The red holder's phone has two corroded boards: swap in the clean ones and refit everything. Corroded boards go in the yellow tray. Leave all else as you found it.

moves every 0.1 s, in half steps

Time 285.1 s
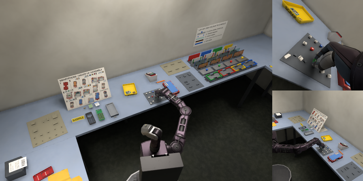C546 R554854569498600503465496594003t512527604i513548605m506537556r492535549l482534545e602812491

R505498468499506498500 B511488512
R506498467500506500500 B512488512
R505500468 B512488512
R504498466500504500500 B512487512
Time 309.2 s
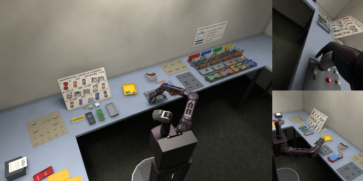C546 R541854556494600499401494488010t513523605i513555606m505537562r492534556l483533550e623809527

R497514499
R499510496502500499500
R499508496
R499508498
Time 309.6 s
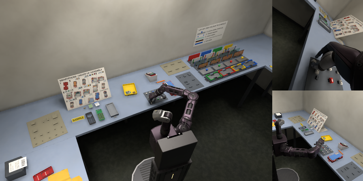C546 R541857556495600500401495488010t513523605i513555606m505537562r492534556l483533550e623810528

R499508498
R499506498
hold
hold
Rt500507500i500493500
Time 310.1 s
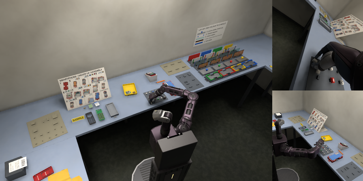C546 R541858556495600500401495488010t512523605i513555606m505537562r492534556l483533550e623811528

R497500499
Ri500493500
R497500499t500508499i501493499
Rt500508499i501493499
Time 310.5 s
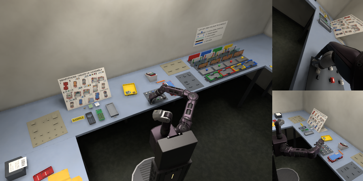C546 R541858556495600500401495488001t512529605i513548606m505537562r492534556l483533550e623811528

Rt500503499i500496499
Rt501507498i501493498m500500499r500500499
Rt501508497i501492497m500500497r500500497l500500498
Rt501509497i501492497
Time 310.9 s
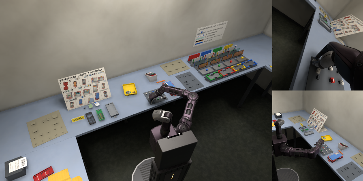C546 R541858556495600500401495488000t512530605i513546606m505537560r492534554l483533549e623811528

Rm500500497l500500498
R499498498m500500497r500500498l500500498
R499494498
R499492498
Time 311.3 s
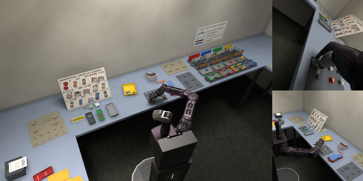C546 R541857556495600500401495488000t512530605i513546606m505537557r492534552l482533547e623811528

R497492497t501508498m500500498r500501498l500501499
R491496495
R486498493
R479500491e488490503
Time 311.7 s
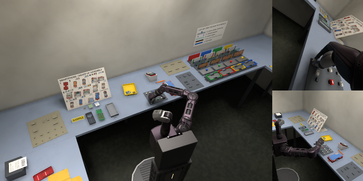C546 R540857555495600500401495488000t512530605i513546606m505537556r492534550l482534546e622810528

R474500489
R469498486
R468498485
R469498486
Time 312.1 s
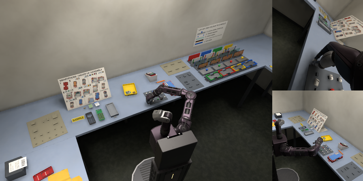C546 R534857553495600500401495488000t512530605i513546606m505537556r492534550l482534546e618808529

R471500486
R476500488
R481500490
R487500494
